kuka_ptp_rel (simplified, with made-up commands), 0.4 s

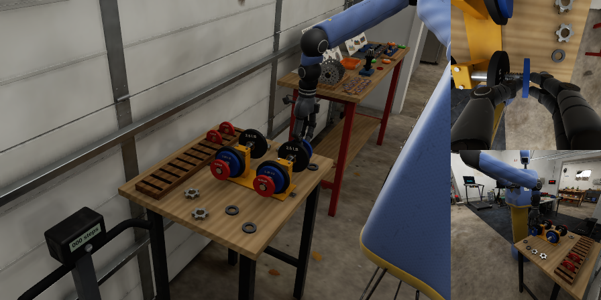R joints 114 47 -124 127 -69 3 -115, 603 -281 148, 0 0 -100, 18 -98 0, 9, tips 0 -16 177, 15 15 178, -15 15 178. Torso joints 737. Base. Camera -73 807 831, 61 -62 -50, -71 -70 1

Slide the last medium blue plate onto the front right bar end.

PTP_REL {A1 0.01, A2 -0.06, A3 0.06, A4 -0.02, A5 -0.03, A6 0.08, A7 0.05}
GRIP(17.5)
SET_thumb({thumb_x 0.0, thumb_y -4.5, thumb_z 0.5})
SET_index({index_x 0.0, index_y 4.6, index_z 0.4})
SET_middle({middle_x 0.0, middle_y 4.8, middle_z 0.3})
